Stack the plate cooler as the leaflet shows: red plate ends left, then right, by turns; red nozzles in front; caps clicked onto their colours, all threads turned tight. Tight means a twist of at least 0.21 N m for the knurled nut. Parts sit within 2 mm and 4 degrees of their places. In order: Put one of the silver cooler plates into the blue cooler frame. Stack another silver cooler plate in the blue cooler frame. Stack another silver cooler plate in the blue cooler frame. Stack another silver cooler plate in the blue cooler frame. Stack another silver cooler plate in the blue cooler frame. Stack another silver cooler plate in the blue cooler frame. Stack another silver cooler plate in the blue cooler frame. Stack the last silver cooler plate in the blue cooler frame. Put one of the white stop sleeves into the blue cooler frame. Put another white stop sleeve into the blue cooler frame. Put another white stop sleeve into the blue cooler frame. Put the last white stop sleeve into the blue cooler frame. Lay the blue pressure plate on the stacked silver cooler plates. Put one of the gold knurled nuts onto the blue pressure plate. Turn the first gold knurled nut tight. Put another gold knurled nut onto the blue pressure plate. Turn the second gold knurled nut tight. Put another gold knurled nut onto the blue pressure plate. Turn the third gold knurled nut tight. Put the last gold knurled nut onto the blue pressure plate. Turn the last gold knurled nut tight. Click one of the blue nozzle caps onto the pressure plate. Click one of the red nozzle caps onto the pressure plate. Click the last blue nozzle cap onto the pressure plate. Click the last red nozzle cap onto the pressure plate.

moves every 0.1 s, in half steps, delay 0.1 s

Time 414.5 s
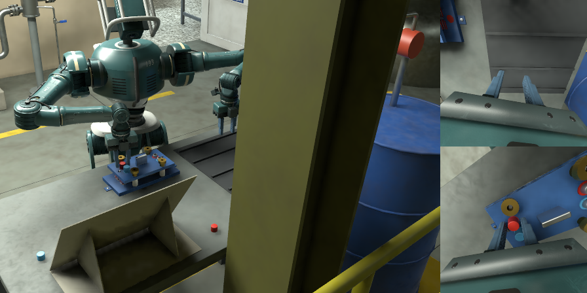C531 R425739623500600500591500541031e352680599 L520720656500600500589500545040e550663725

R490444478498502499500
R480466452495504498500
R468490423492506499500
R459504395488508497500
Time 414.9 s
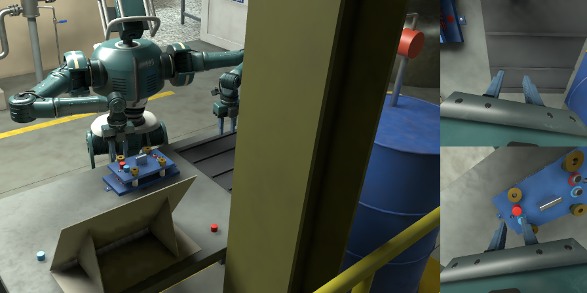C531 R422732615502600497592500539031e345676601 L521720656500600500589500545040e550664725

R453512379487508494520
R449514373487508494500
R449514373485510495500
R450514371485510495500e466500518
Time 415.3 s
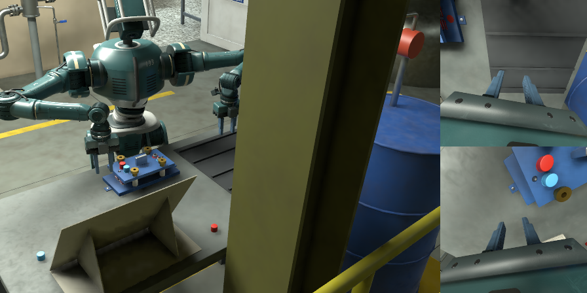C531 R410734585505599486595500532049e332678606 L520720656500600500589500545040e550664725

R449512373485508495500e477496512
R448512370485508495500
R448512370484510497500
R450512371484510497500
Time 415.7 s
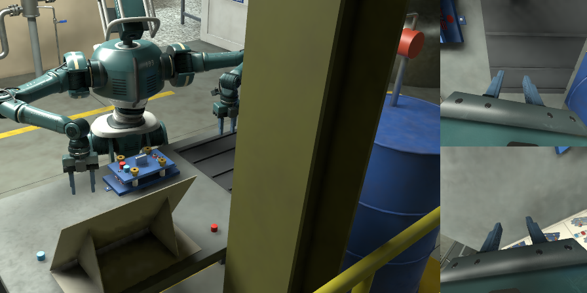C531 R399737557507597475597500526051e329678608 L520720656500600500589500545040e550664725

R450512369485508495500
R450512369485508495500
R452512376484510497500
R459512390486508498500
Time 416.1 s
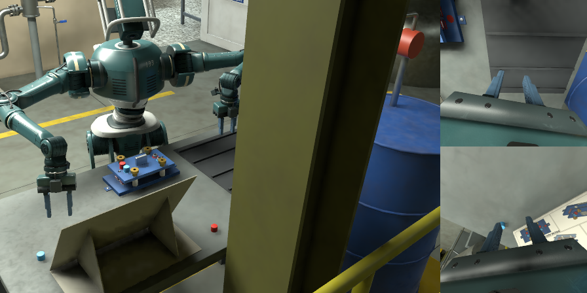C531 R389740532507594466598500520051e334681605 L520720656500600500589500545040e550664725

R468510409487506499500
R479514438490504498500
R489514465494502499500
R498514484
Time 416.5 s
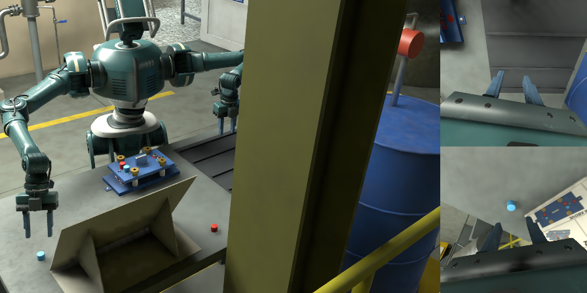C531 R381743514507591458599500516051e341683602 L520720656500600500589500545040e550664725

R504512495
hold
hold
R500500500
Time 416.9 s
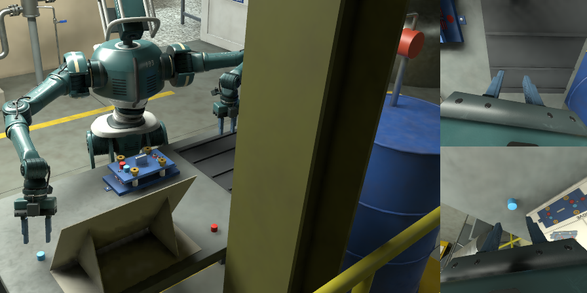C531 R382744513506590458599500516051e342684602 L520720656500600500589500545040e550664725

hold
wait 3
R502508501500500500488
R502518501
R504530502
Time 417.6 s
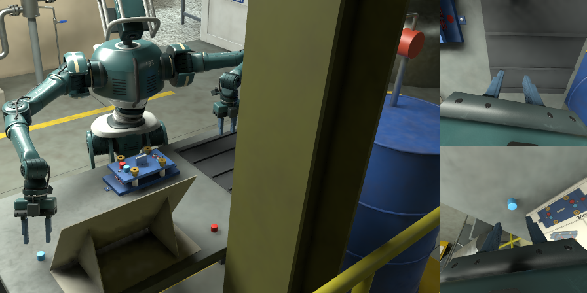C531 R382746513506590458599500516039e342685602 L520720656500600500589500545040e550664725

R504536502501500498500
R504536500
R503530499
R500532500
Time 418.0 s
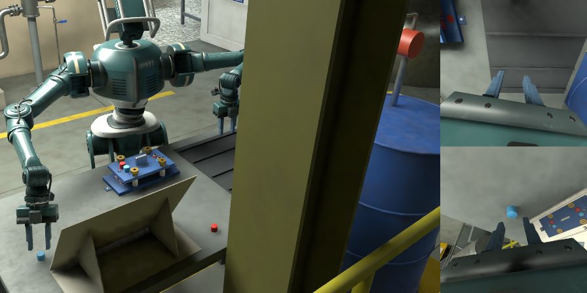C531 R383754513507591458599499516039e344688602 L520720656500600500589500545040e550664725

R500532500
R500526500
R500516500
hold
